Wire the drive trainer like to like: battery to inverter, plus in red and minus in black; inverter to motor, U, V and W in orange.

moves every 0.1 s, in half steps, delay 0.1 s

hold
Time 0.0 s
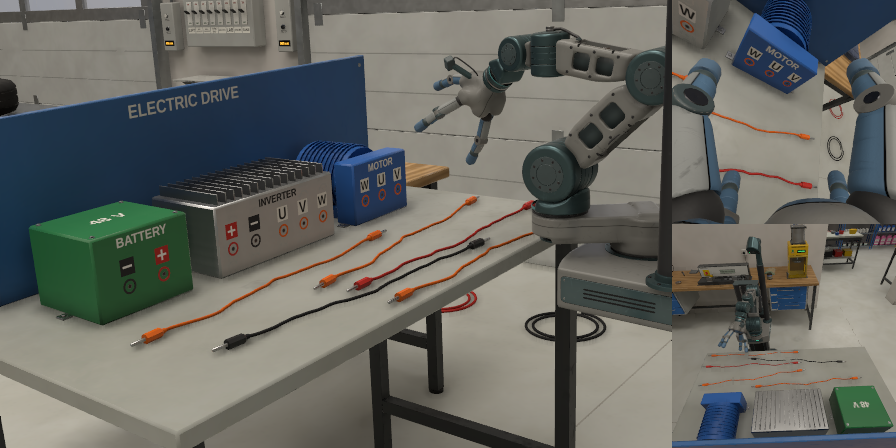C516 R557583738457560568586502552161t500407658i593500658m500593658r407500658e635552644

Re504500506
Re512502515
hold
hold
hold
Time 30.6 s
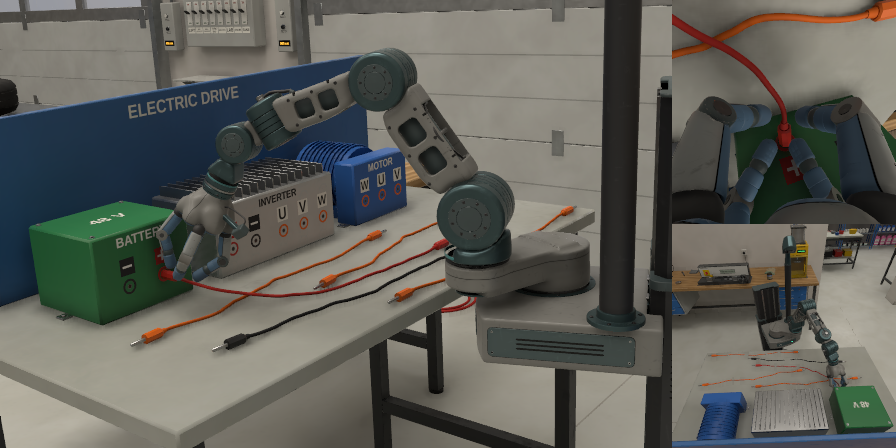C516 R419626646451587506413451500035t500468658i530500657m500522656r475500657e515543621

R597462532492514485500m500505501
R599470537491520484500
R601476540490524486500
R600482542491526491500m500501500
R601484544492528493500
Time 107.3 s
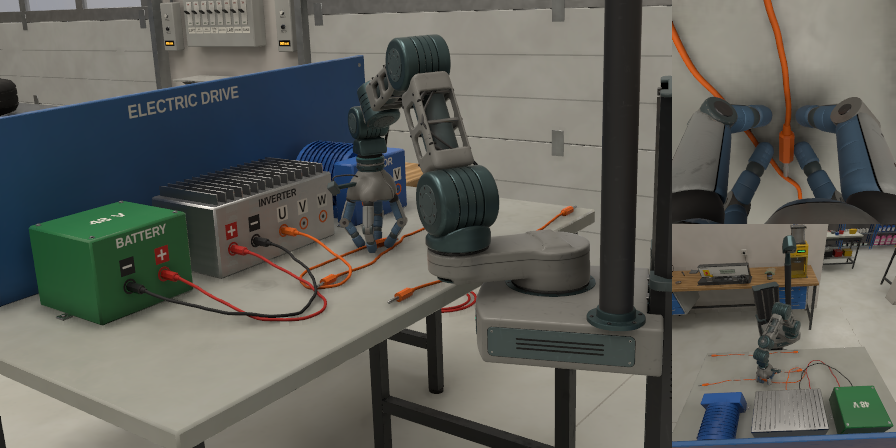C516 R509642718500600500521500598041t500469658i530500658m500529658r470500657e531542658

hold
hold
R491502497
R481502494
R483502494
hold
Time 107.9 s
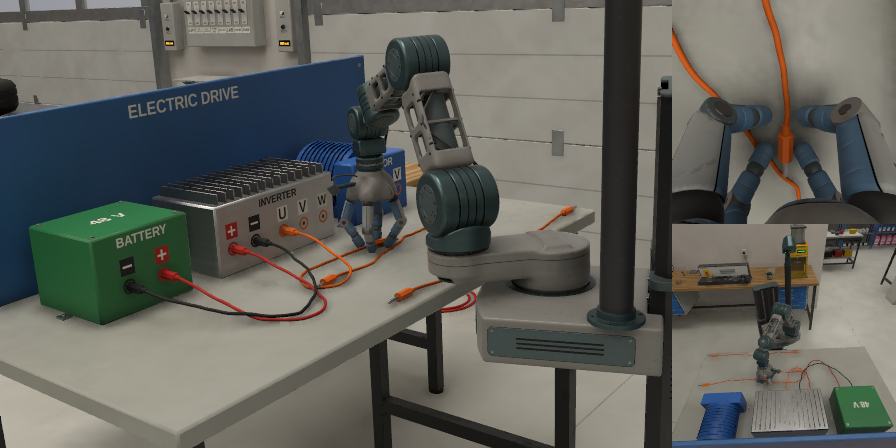C516 R508642717500600500522500598042t500469658i530500658m500530658r470500657e530542658

hold
Rt500507500i494500500m500494500r506500500
Rt500513500i488500500m500488500r512500500
Rt500513500i488500500m500488500r512500500
Rt500507497i489500496m500489496r510500496
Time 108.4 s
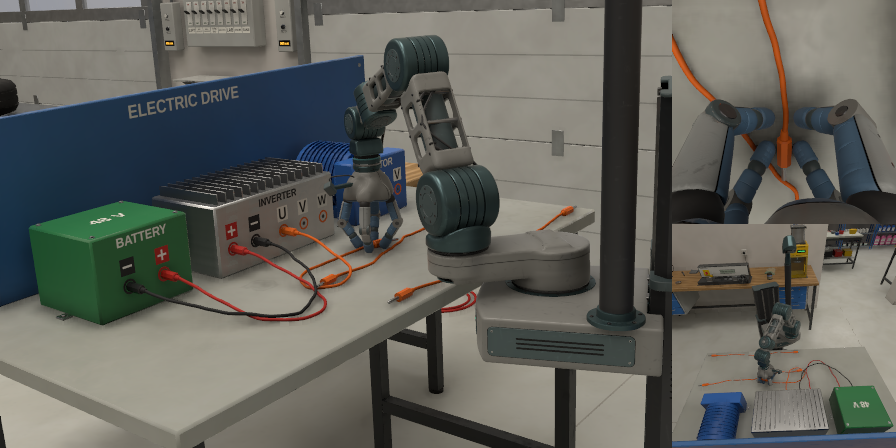C516 R507642717500600500521500598031t500476658i525500658m500525658r475500658e530542658

Rt500516489i474500483m500472482r528500482
Rt500530480i457500466m500453464r547500464
Rt500530479i458500463m500450458r550500458
Ri460500465m500451459r549500459
Rt500528480
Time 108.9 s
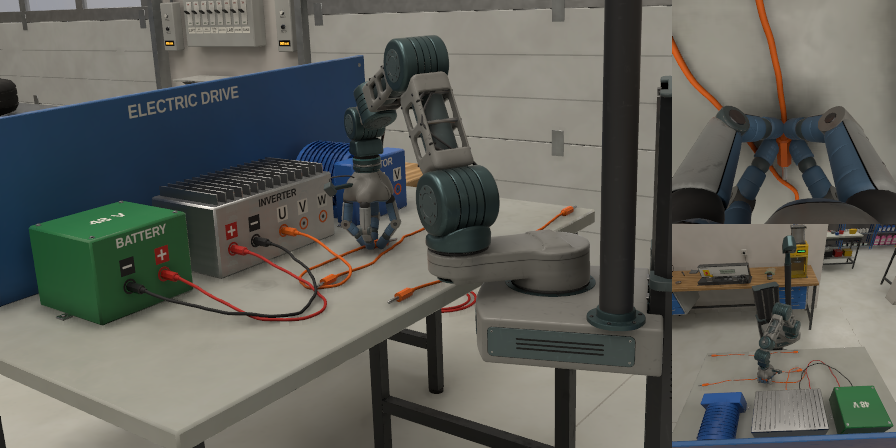C516 R507642717500600500521500598014t500487654i512500654m500520657r480500657e530542658

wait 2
Rt500497497i495500494
Rt500488496i509500499
Rt500488496
Rt500484500i509500499
Rt500494503i509500498
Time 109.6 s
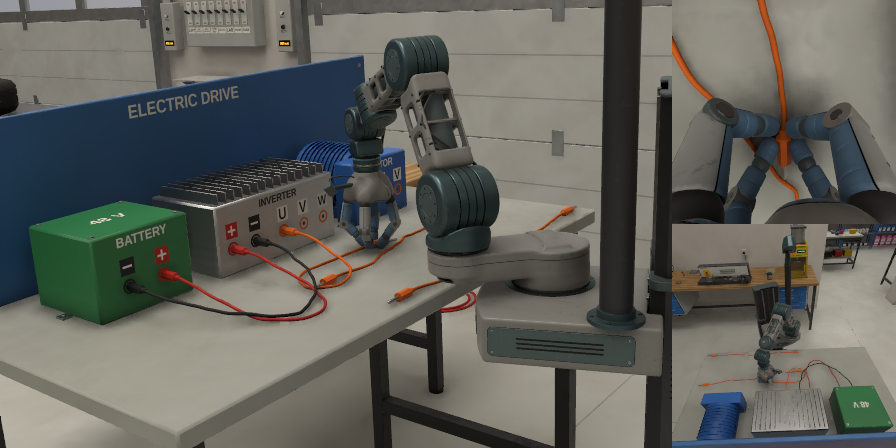C516 R507642717500600500522500598023t500478650i517500652m500519657r480500657e530542658

Rt500500504i509500499
hold
hold
hold
hold
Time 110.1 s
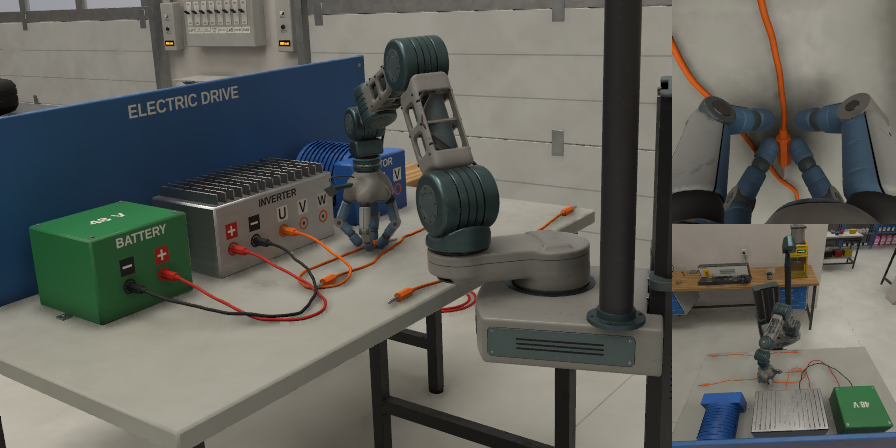C516 R507642717500600500521500598027t500474654i528500651m500519657r480500657e530542658

R501480503
R503458503502500501500
R511434510509498505500
R520424515515494511500
R528432518521486513500
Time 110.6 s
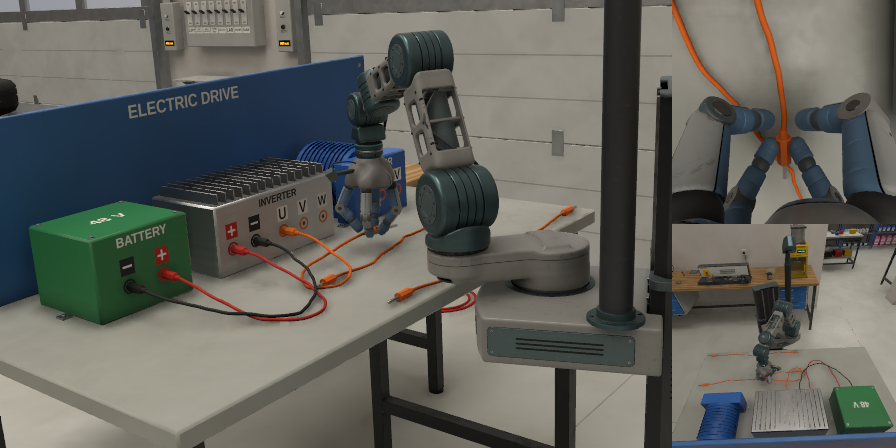C516 R508632718498600504521497598027t500474654i529500651m500519657r480500657e532540655

R527450520523478512500
R525464521522474509500
R527472521521470507500
R528478524520468503500
R526482523518466497500
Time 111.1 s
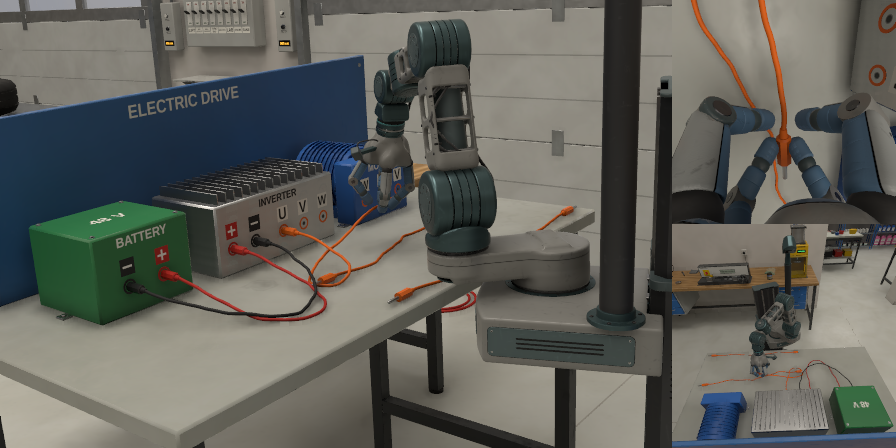C516 R515621724486597521500479598027t500474654i529500651m500519657r480500657e539535645

R523486525515466494500
R523488525511466491500
R523490525508466490500
R523492525508466488500
R521494526508464488500
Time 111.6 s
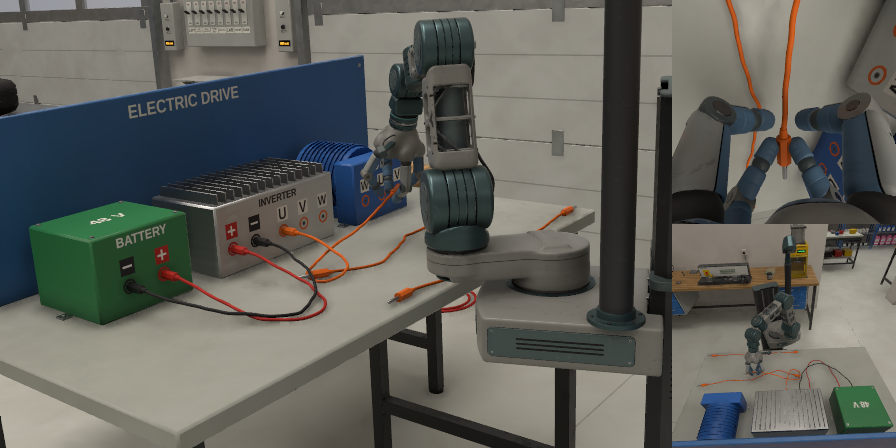C516 R521618731484595527469470590027t500474654i529500651m500519657r480500657e541534645

R522494524508464488500
R522498524506464487500
R521500526507466485500
R521500526507466485500
R519500525508466488500
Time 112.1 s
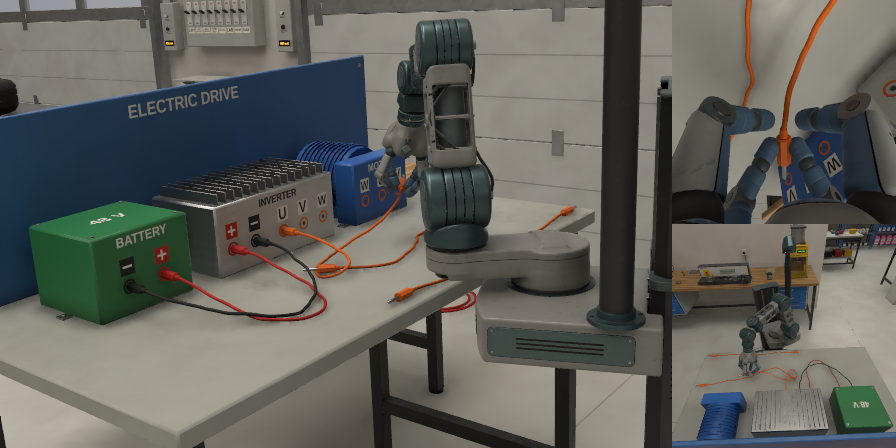C516 R526617737486595528439469573027t500474654i529500651m500519657r480500657e542535650

R521502526508466488500
R521504526506464487500
R519504525507464485500
R518504527507466485500
R518506527505466485500
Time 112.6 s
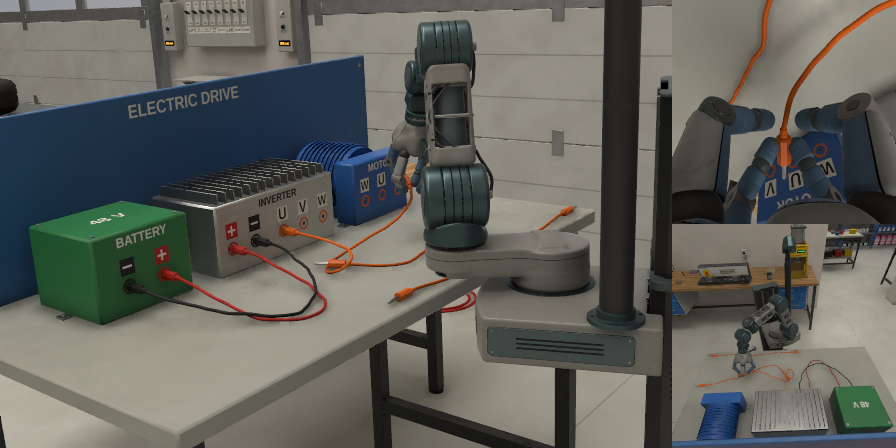C516 R531618744488595530416474548027t500474654i529500651m500519657r480500657e543536655

R518508527503466484500
R516510528502466482500e498514531
R514510528501468479500e494516530
R511512529497470476500e489518532
R509514530496472475500
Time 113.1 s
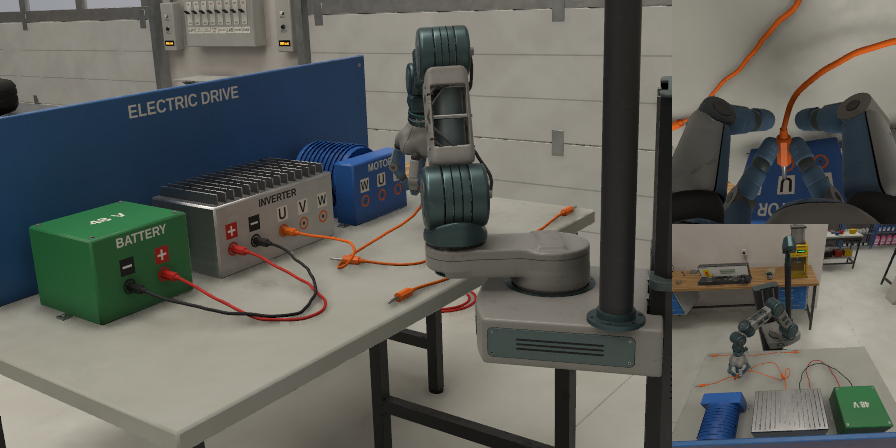C516 R536620751494596529403488520027t500474654i529500651m500519657r480500657e542539662

R508516532494476473500
R506518534492478472500
R502526539492480472500
R496536543491484476500
R489536539495490484500
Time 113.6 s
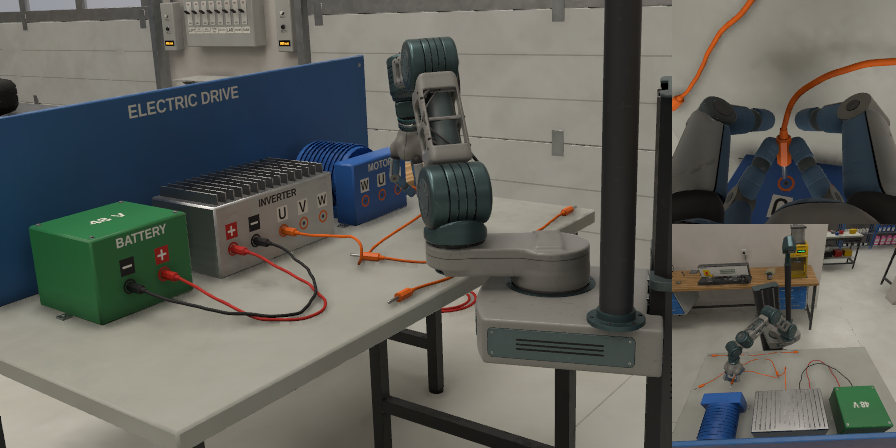C516 R538626760512597523401512499027t500474654i529500651m500519657r480500657e537544674

R486530529
R491516516
R496506505
hold
hold
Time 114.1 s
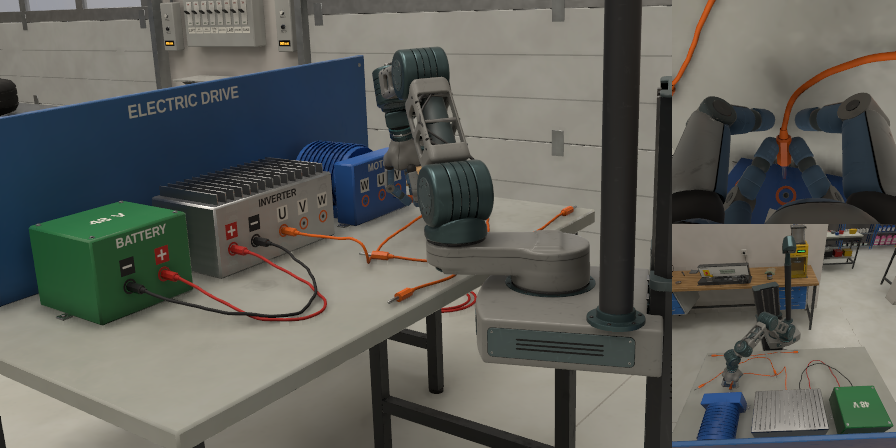C516 R535631766516596522402517496027t500474654i529500651m500519657r480500657e534549683

R500500500
R494500506499498502500
R482500517499496502500
R475500523500496500500
R477500520498496499500
